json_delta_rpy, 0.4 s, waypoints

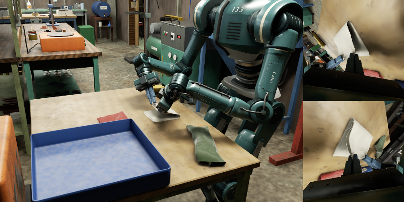R 407 -91 60, -2 67 -74, -72 50 48, 3. L 405 -5 58, -1 -67 -74, 72 51 -48, 3. Base. Camera 873 958 518, -37 -85 -37, -92 40 2

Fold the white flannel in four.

{"right": {"position": {"x": 2.1, "y": 0.5, "z": -2.0}, "rotation": {"roll": 0.0, "pitch": 0.0, "yaw": -0.5}}, "left": {"position": {"x": 2.4, "y": -0.2, "z": -0.8}, "rotation": {"roll": 0.2, "pitch": 0.2, "yaw": 0.7}, "grip": 0.03}, "base": {"forward": 0.2, "left": 0.0, "turn_left": 0.0}}
